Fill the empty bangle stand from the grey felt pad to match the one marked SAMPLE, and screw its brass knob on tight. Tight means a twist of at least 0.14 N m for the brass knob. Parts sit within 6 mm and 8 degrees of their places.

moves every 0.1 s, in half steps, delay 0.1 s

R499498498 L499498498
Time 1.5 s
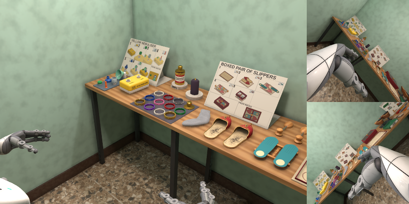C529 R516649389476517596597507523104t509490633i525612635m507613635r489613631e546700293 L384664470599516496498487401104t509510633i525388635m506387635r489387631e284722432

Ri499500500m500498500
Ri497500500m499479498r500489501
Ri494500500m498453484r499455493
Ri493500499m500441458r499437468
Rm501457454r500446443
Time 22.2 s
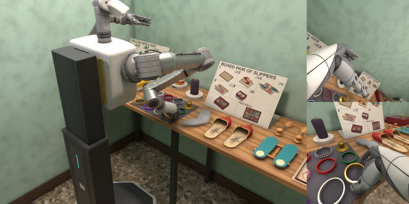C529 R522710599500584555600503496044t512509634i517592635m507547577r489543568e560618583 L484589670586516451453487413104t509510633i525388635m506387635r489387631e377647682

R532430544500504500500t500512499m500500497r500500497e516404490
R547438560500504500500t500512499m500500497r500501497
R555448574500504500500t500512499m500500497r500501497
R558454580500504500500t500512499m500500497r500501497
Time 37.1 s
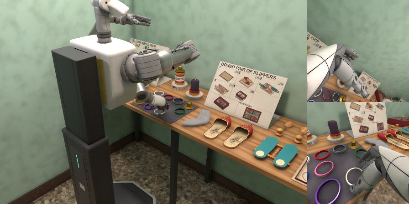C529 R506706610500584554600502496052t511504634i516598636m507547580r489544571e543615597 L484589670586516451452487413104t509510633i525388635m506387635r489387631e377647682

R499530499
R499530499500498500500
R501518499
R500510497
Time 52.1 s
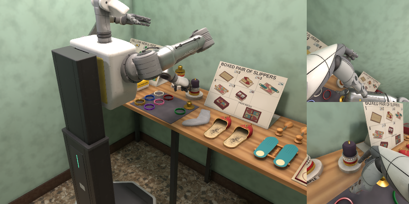C529 R542697656504586550599502488053t511504634i516599636m507547579r489544570e557597587 L484589670586516451453487413104t509510633i525388635m506387635r489387631e377647682

R404506548496494501500
R404510548496494501500
R410516545496494501500
R419524540496494501500
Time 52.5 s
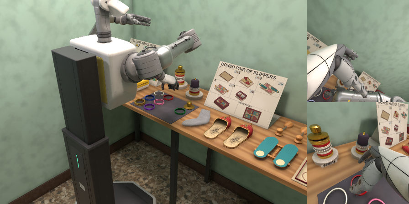C529 R522699666502589546600502492053t511504634i516599636m507547580r489544571e542601599 L484589670586516451452487413104t509510633i525388635m506387635r489387631e377647682

R432530533497494500500
R446530525497496500500
R470518512
hold
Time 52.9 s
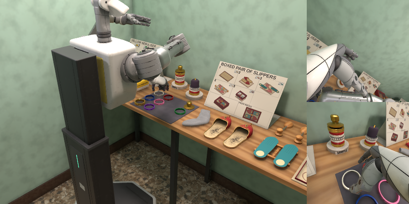C529 R508705673500590543600502496053t511504634i516599636m507547580r489544571e530608605 L484589670586516451453487413104t509510633i525388635m506387635r489387631e377647682

R501498499
hold
R500500497
R499514499
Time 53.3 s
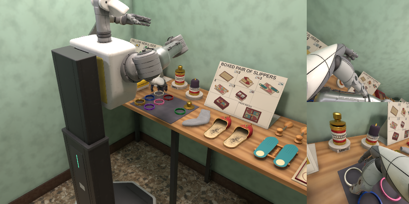C529 R507706674500590543600502496053t511504634i516599636m507547580r489544571e529609606 L484589670586516451452487413104t509510633i525388635m506387635r489387631e377646682

R497528500500498500500
R499528499
R501518499
R500508497
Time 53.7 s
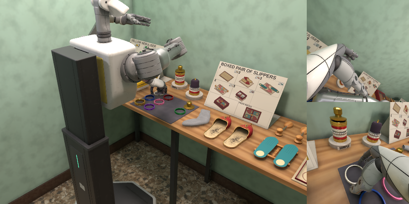C529 R506711674500590543600502497053t511504634i516599636m507547580r489544571e527613606 L484589670586516451453487413104t509510633i525388635m506387635r489387631e377647682

R500502497
hold
Rt500499500
Rt500501500i500499500
Rt501504500i500496500
hold
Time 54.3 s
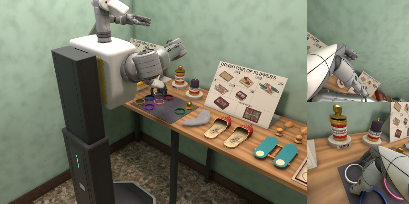C529 R506712674500590543600502497052t511504634i517597636m507547580r489544571e527614606 L484589670586516451452487413104t509510633i525388635m506387635r489387631e377647682

Ri500496500
Rt501504500i500496500
Rt501504500i500496500
Rt501504500i500496500
Rt501505500i500496500
Ri500496500
Rt500501500i499500500
Rt500504500i500496500m500500499
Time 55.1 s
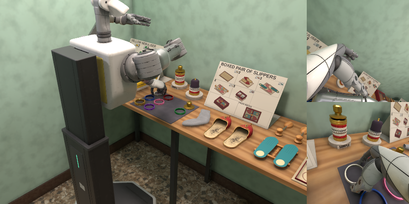C529 R506712674500590543600502497043t512509634i516590636m507547580r489544571e527614606 L484589670586516451452487413104t509510633i525388635m506387635r489387631e377647682

Rt500509500i500491499m500500497r500500497
R501494496t500512500i501488499m500500496
R507470496500502500500t500512500r500500497
R520442495t500513499i501489499m500500497r500500497
R538424491500504500500t500513499m500500497r500500497
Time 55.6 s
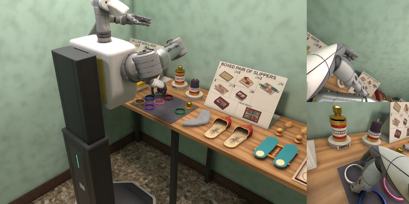C529 R507710674500590543600502496042t512510634i516588635m507547576r489544568e528612606 L484589670586516451452487413104t509510633i525388635m506387635r489387631e377647682

R557420487500506500500t500513499m500500497r500500497
R578424486500506500500t500512499m500500497r500501497
R592432483500506500500t500512499m500500497r500501497
R599436482500506500500t500512499m500500497r500501497
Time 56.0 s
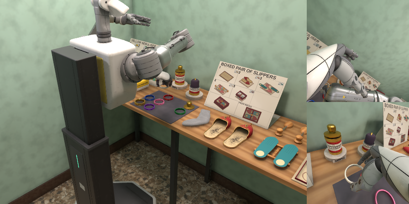C529 R518695673501590543600502493041t512510634i516589635m507547573r489544564e538600601 L484589670586516451452487413104t509510633i525388635m506387635r489387631e377647682

R601436480500506500500t500512499m500500497
R601440480500506500500t500512499m500501497r500501498
R604448481500506500500t500512499
R609462481500506500500t499512499m500502499r500502499
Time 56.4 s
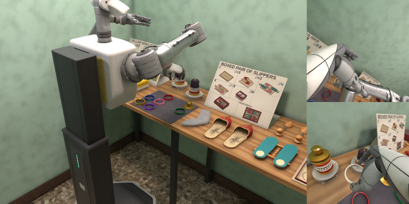C529 R539682670503590543599502489042t512510634i516589635m507547569r489545561e551589592 L484589670586516451452487413104t509510633i525388635m506387635r489387631e377647682

R611476479500506500500t499512499
R599490479t499512499
R581496483500504500500t499512499
R548498490t499512499
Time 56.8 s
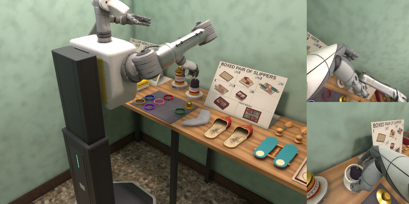C529 R561677667504590543599502485042t512510634i516589635m507549568r489547560e561586581 L484589670586516451453487413104t509510633i525388635m506387635r489387631e377647682

Rt499512499
Rt499512499
Rt499512499
R500502497t499512499
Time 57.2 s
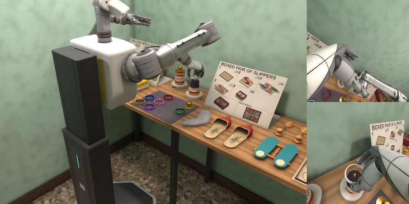C529 R567677666505590543599502484043t512510634i516588635m507549568r489547560e563586579 L484589670586516451452487413104t509510633i525388635m506387635r489387631e377647682

R501516496t499512499
R502532493t499512499
R500546494t499512499
R500554497t499512499
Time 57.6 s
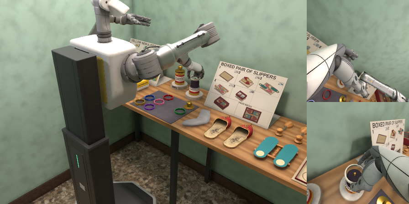C529 R567681665505590543599502484043t512510634i516588635m507549568r489547560e563588579 L484589670586516451452487413104t509510633i525388635m506387635r489387631e377647682

R500554497t499512499
R500544497t498512499
R499526496t498512499
Rt498512499
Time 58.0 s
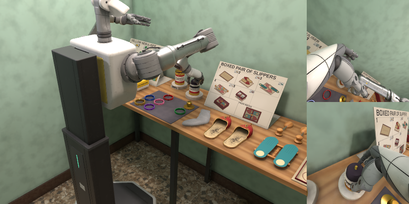C529 R567691665505590543599502484043t512510634i516588635m507549568r489547560e562596582 L484589670586516451453487413104t509510633i525388635m506387635r489387631e377647682

Rt498512499
Rt498512499
Rt499509500i501491500
Rt499503500i500497500
R500498494t500499500i500501500
R497496489
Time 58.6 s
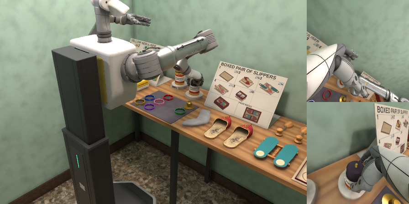C529 R567693665505590543599502484043t512509634i516589636m507549568r489547560e562597582 L484589670586516451453487413104t509510633i525388635m506387635r489387631e377647682

R498496480t500499500i500501500
R494496462t500499500i500501500
R487496440t499497500i500504500m500499502r500499502
R473498423500498500500t499495500i500507500m500498507r500498506
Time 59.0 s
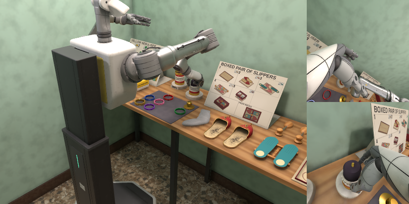C529 R566692661505590543599502484045t512508634i516590635m507549568r489547560e564595580 L484589670586516451452487413104t509510633i525388635m506387635r489387631e377647682

R452502424t499496500m500498508r500497507
R424512459497496500500t500499500m500499508r500498507
R401520501494492500500m500500505r500499505
R391526528492490500500m500500504
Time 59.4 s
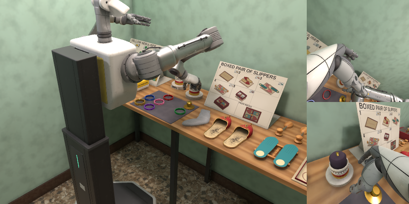C529 R557693648504590543599502486051t511504634i516597635m507547576r489544567e566592577 L484589670586516451452487413104t509510633i525388635m506387635r489387631e377647682

R391528533493490501500r500500502
R399532531496492501500t500499500
R409534527497492500500
R423536521497492500500
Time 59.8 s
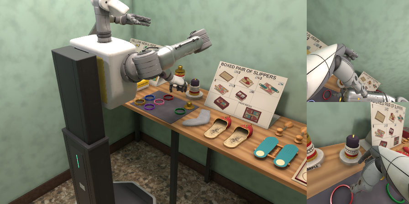C529 R535699655501592539600502492051t511505634i516597635m507547580r489544571e554599590 L484589670586516451452487413104t509510633i525388635m506387635r489387631e377647682

R437534516497494500500
R463522508
hold
hold
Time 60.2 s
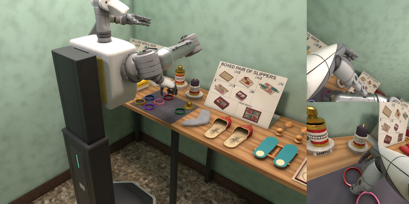C529 R522706658500593537600501496051t511504634i516597635m507547580r489544571e545606597 L484589670586516451453487413104t509510633i525388635m506387635r489387631e377647682

hold
hold
R499514501
R500528503
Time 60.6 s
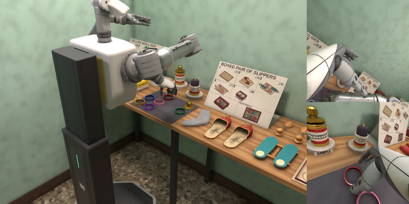C529 R522706658500593537600501496051t511504634i516597635m507547580r489544571e545606597 L484589670586516451452487413104t509510633i525388635m506387635r489387631e377647682

R500530500
R501520499
hold
hold
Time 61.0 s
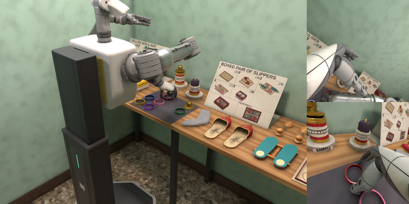C529 R522712659500593537600501496051t511504634i516597635m507547580r489544571e544610597 L484589670586516451453487413104t509510633i525388635m506387635r489387631e377647682

hold
Rt501504500i500497500
Rt501506500i500495500
Ri500495500
Rt501505500i500495500
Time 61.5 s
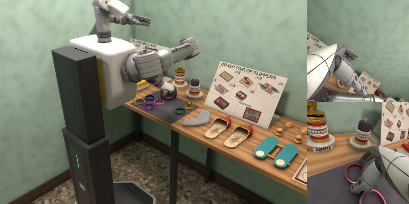C529 R522712659500593537600501496045t512508634i516593635m507547580r489544571e544610597 L484589670586516451453487413104t509510633i525388635m506387635r489387631e377647682

Rt501505500i500495500
Rt500501500i500499500
Rt500505500i500495500m500500499
Rt500509500i501491500m500500497r500500497
Rt500512500i501488500m500500496
Rt500511500r500500497
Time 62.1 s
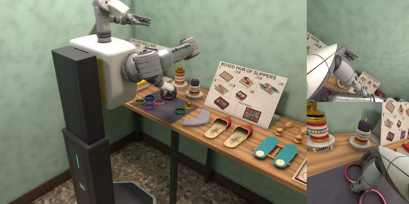C529 R522712659500593537600501496041t512511634i516591635m507547578r489544569e544610597 L484589670586516451452487413104t509510633i525388635m506387635r489387631e377647682

R504484499t500512499m500500497r500500497
R510456499499502501500t500511499m500500497r500500497
R524430502499504501500t500511499m500500497r500500497
R540416503500506500500t500511499i501488499m500500497r500501497
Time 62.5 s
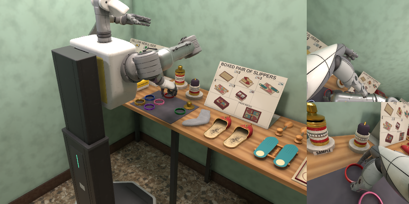C529 R523706659500593536600502495041t512512634i516590636m507547574r489544566e545608597 L484589670586516451452487413104t509510633i525388635m506387635r489387631e377647682

R557410504500506500500t500511499m500500497r500501497
R571412507500506500500t500511499m500500497r500501497
R580416508500506500500t500512499i500489499m500500497
R588420510500506500500t500512499m500501498r500501498
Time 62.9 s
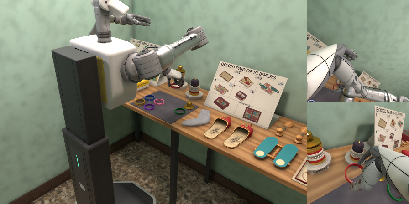C529 R536689661502593537600502491041t512511634i517590636m507547570r489545562e552595591 L484589670586516451452487413104t509510633i525388635m506387635r489387631e377647682

R596434510500506500500t500512499m500501498
R603456512500506500500t500512499m500501499r500502499
R603478512500506500500t500512499m500501499
R592492509501506499500t500512499
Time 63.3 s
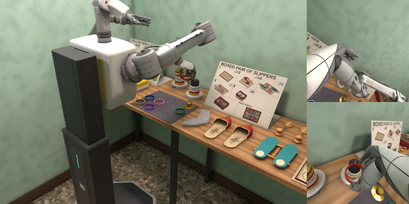C529 R556677664503593536599502487041t512511634i516590635m507548568r489546560e559587583 L484589670586516451453487413104t509510633i525388635m506387635r489387631e377647682

R564498505t500512499
R528498500501502499500t500512499
Rt500512499
Rt500512499
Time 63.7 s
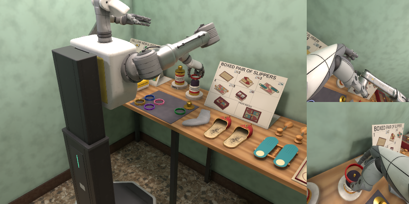C529 R567677666504593536599502485042t512511634i516590635m507549568r489547560e563588580 L484589670586516451453487413104t509510633i525388635m506387635r489387631e377647682

R500498497t500512499
R500506497t500512499
R500520497t500512499
R497534497t500512499e493522513
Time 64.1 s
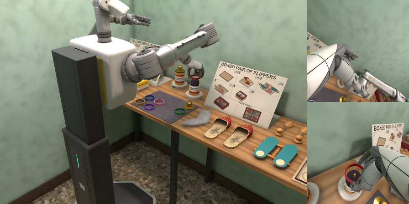C529 R567678666504593536599501484042t512511634i516590635m507549568r489547560e563588580 L484589670586516451453487413104t509510633i525388635m506387635r489387631e377647682

R497544497t499512499e491526514
R499544496t499512499
R499540496t499512499
R501528496t499512499
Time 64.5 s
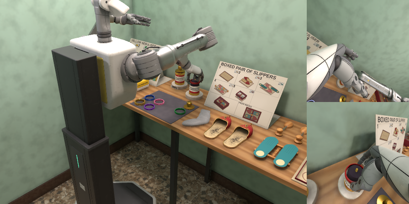C529 R566686666504593536599501484042t512511634i516590635m507549568r489547560e561593582 L484589670586516451453487413104t509510633i525388635m506387635r489387631e377647682

R501514496t499512499
Rt499512499
Rt499512499
Rt499511499
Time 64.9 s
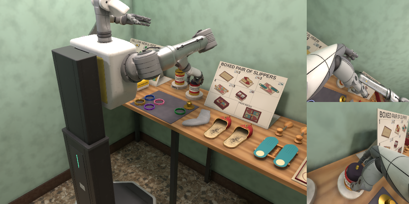C529 R567690666505593536599501484042t512511634i516590635m507549568r489547560e561596583 L484589670586516451452487413104t509510633i525388635m506387635r489387631e377647682

Rt500506500i501494500
R499498496t500501500i500500501
R499496493t500499500i500501500
R499496487
R496496473t500499500i500500499
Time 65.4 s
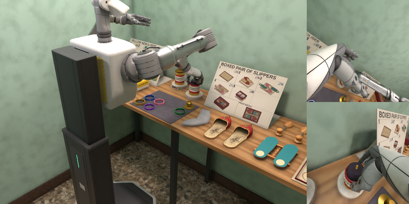C529 R566690665505593536599501484044t512510634i516592636m507549568r489547560e561596583 L484589670586516451452487413104t509510633i525388635m506387635r489387631e377647682

R492496452t500499500i500501500
R481496429t499495500i500506500m500499502r500499502
R469496413t499493500i500508500m500499506r500497506
R443502424499498501500r500497507
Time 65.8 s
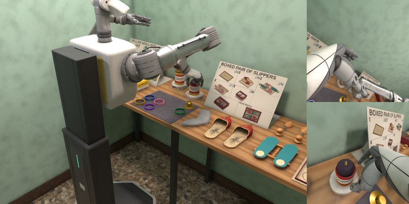C529 R564689655505593537599501485048t512507634i516595635m507548569r489546561e565592578 L484589670586516451452487413104t509510633i525388635m506387635r489387631e377647682

R413508453m500500507r500498507
R391512480496496501500m500500506r500499505
R384514492t500499500m500499506
R384514495497496500500r500500502
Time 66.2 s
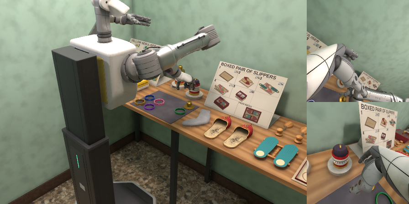C529 R546691646503593536599502487054t511503634i516600635m507547577r489543570e563591580 L484589670586516451452487413104t509510633i525388635m506387635r489387631e377647681

R386514494497496500500m500500502
R388512494499494501500
R386512494499494501500
R386512494
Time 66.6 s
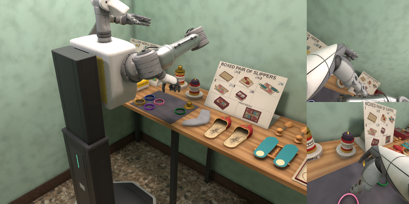C529 R526694645502594535599501489054t511503634i516600635m507547580r489544571e553595591 L484589670586516451452487413104t509510633i525388635m506387635r489387631e377647682

R387512495497496500500
R387514495497496500500
R388516494499496501500
R391520494499496501500
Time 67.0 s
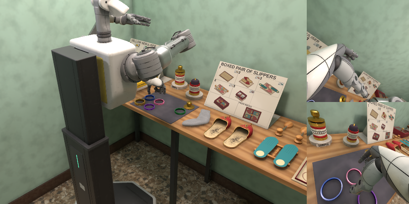C529 R499697644501594533600501492055t511503634i516600635m507547580r489544571e538601601 L484589670586516451452487413104t509510633i525388635m506387635r489387631e377647682

R400526494499494501500e433554529
R411532494e450580515
R425534495500496500500e465590504
R451526495e476572498
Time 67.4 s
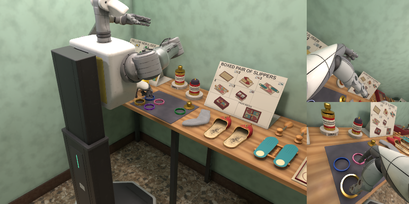C529 R479703643500595532600502495055t511503634i516600635m507547580r489544571e524612607 L484589670586516451452487413104t509510633i525388635m506387635r489387631e378647682

R476514495e489540497
hold
hold
hold
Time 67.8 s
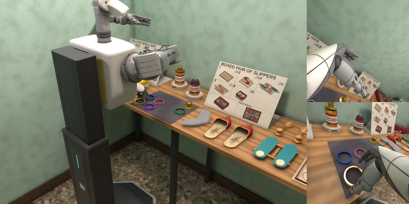C529 R474706643500595532600501496055t511503634i516600635m507547580r489544571e521622607 L484589670586516451452487413104t509510633i525388635m506387635r489387631e378646682

R500514500e504524493
R500530503e504546487
R500532500499500501500e502548487
R501520499e502534490
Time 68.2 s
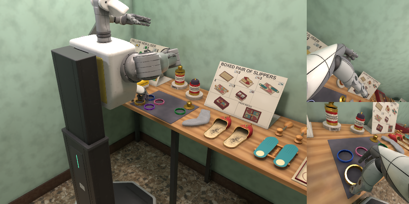C529 R474710643500595532600501496055t511503634i516600635m507547580r489544571e521627606 L484589670586516451453487413104t509510633i525388635m506387635r489387631e377647682

R500510497e502522493
hold
hold
hold
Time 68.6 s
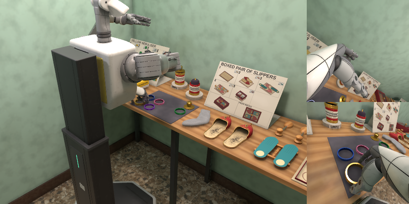C529 R474712643499595531600502496055t511503634i516600635m507547580r489544571e522631604 L484589670586516451453487413104t509510633i525388635m506387635r489387631e378647682

Rt500504500i500496500
Rt501505500i500494500
Rt501505500i500494500
Rt501505500i500494500
Rt501505500i500494500
Rt500503500i500497500
Rt500507500i501493500m500500498r500500499
Rt500512500i501489500m500500496r500500497
R504484499t500512500i501488500e509500497
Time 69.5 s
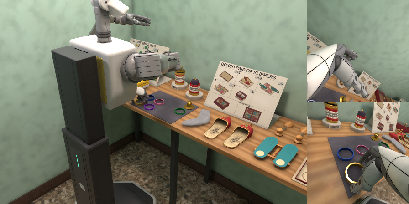C529 R474712643499595531600502496046t512508634i516593635m507547580r489544571e522631604 L484589670586516451452487413104t509510633i525388635m506387635r489387631e378647682

R511458500t500513500i500487500m500500497r500500497e518488496
R528438503500502500500t500512500m500500497r500500497e534470495
R548430509500504500500t501513500m500500497r500500497e542438498
R570438515t500513499m500500497r500500497e548412498
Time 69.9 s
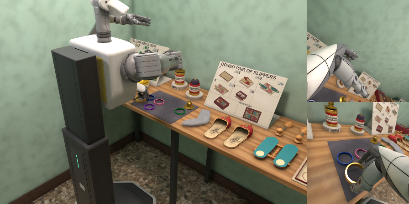C529 R477705644500595531600502496045t512508634i516592635m507547575r489544567e526628604 L484589670586516451452487413104t509510633i525388635m506387635r489387631e378646682

R592448520501504499500t500513499m500500497r500501497e560414487
R601458522500504500500t500513499m500500497r500501497e568438473
R604462522500504500500t500512499m500500497r500501497
R604464522500504500500t500512500m500500497r500501498
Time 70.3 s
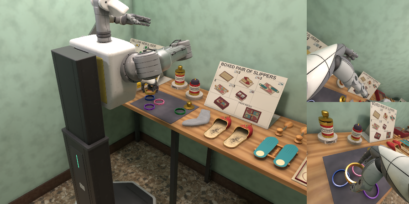C529 R494694648500595532600502493045t512508634i516592636m507547572r489544563e538613601 L484589670586516451452487413104t509510633i525388635m506387635r489387631e378647682

R604464522500504500500t500512500m500501497
R606464523500504500500t500513500r500501499
R606462523501504499500t500513499i502488499m500501499r500501499
R604462522501504499500t500513499
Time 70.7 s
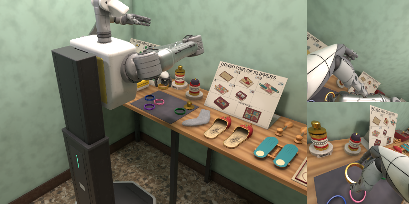C529 R513688653501595531600502491045t512508634i516592636m507548568r489545561e551605593 L484589670586516451453487413104t509510633i525388635m506387635r489387631e377647682

R604462522501504499500t500513499
R604466522500504500500t500513500
R607468522500504500500t500513500
R607476522503504500500t500513500i500488500
